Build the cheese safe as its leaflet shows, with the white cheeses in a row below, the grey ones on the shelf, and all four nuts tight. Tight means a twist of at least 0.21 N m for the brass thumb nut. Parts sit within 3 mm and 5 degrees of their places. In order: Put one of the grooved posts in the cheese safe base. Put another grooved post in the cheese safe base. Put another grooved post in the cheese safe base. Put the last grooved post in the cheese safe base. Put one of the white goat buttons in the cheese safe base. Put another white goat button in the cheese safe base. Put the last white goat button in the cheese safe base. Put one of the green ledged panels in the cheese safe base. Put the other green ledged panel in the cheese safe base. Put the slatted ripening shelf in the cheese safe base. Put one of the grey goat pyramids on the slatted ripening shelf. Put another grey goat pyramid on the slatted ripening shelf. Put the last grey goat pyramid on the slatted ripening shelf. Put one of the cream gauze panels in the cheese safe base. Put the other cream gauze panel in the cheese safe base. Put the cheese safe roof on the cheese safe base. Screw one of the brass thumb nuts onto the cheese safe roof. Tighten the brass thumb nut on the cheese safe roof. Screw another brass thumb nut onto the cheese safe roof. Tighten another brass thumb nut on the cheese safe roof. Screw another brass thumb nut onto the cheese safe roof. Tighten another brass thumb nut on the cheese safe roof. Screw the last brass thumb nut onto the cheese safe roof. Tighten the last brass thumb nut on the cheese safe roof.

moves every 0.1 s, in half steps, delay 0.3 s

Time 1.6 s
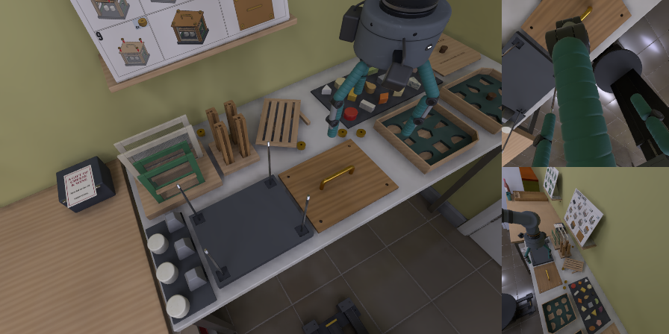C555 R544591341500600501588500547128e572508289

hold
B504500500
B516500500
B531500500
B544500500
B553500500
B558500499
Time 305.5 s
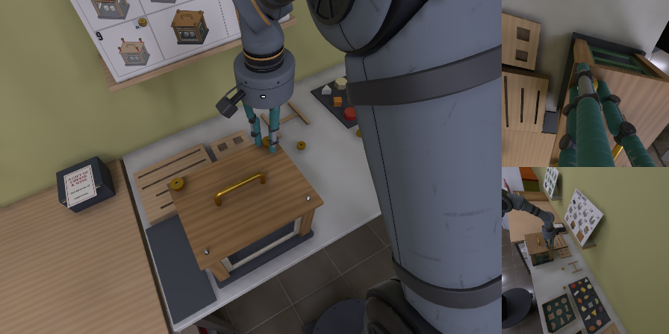C555 R499613349500600500599500488027e519514298

R499500498500586500500
R499500498500586500500
R499500498499584498500
R499500498499584498500
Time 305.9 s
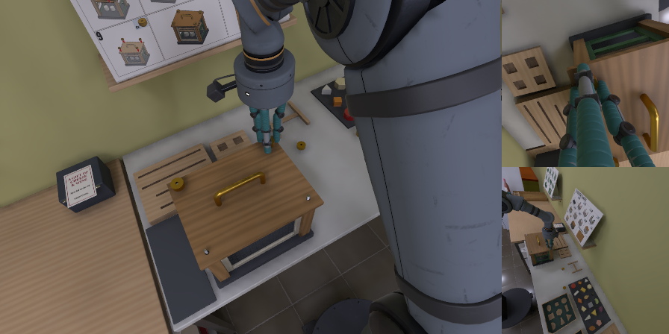C555 R499613349500600500577500437026e519516298

R499500498500586500500
R499500498500586500500
R498500497500580500500
R498500497499552498500
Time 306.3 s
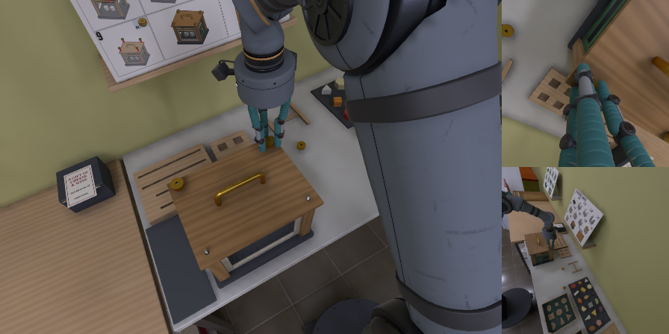C555 R499613349500600500525500403026e519517297

hold
hold
hold
R498498497500502500515
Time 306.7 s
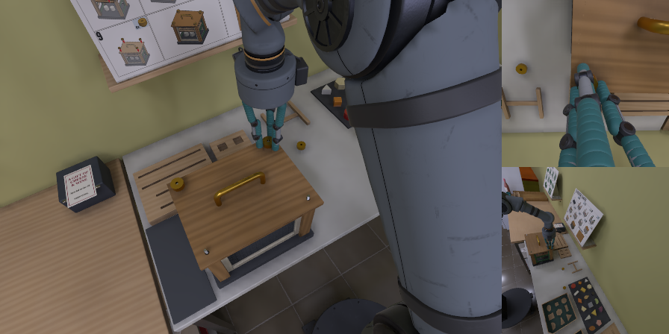C555 R500613349500600500472500404026e519518297

hold
R498500497500500500500
R500500500
hold
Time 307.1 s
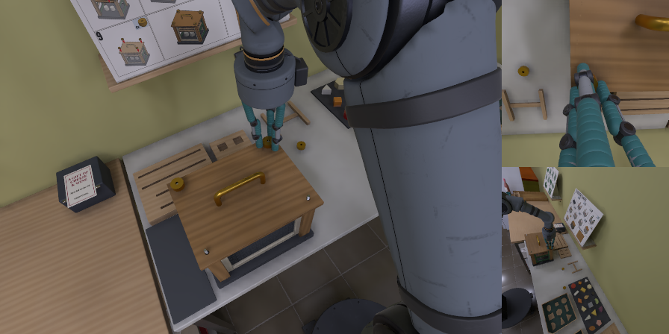C555 R500613349500600500470500405028e519518297

hold
R500496500
R500490500
R501478502
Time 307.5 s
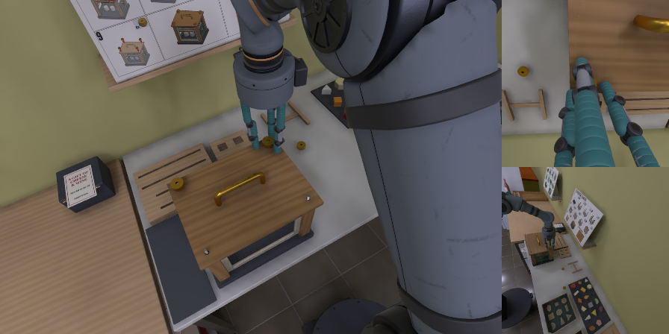C555 R499613349500600500470500404041e519518297

R504464507
R514466522500498500500
R526484540500494500500
R537510557498486501500
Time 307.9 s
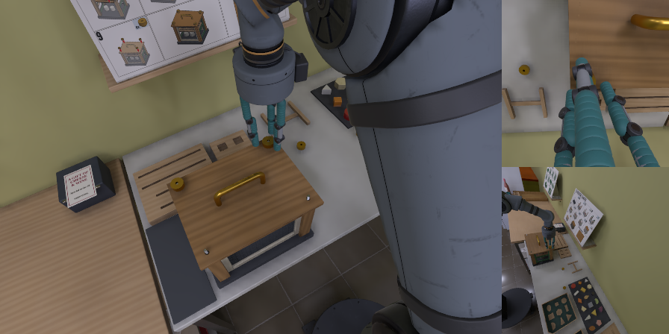C555 R499609349500600500470500404041e519517296

R548534569498476501500e518534560
R549552571500468500500e517540563
R543564563501464502500
R536574555501460502500
